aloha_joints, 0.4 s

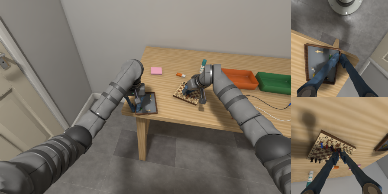R joints 56 12 -47 60 -158 79 162, 755 -75 38, 43 28 -86, -45 89 6, 4. L joints 40 11 -26 82 89 -150 103, 589 180 19, 1 1 -100, -27 96 0, 3. Camera 99 17 629, 68 15 -71, 21 -98 0
[0.705, 0.199, -0.447, 1.425, 1.548, -2.625, 1.795, 0.03, 0.969, 0.216, -0.816, 1.048, -2.752, 1.381, 2.833, 0.03]

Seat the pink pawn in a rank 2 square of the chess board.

[0.707, 0.256, -0.505, 1.464, 1.619, -2.605, 1.837, 0.00, 0.968, 0.214, -0.816, 1.044, -2.752, 1.379, 2.832, 0.03]
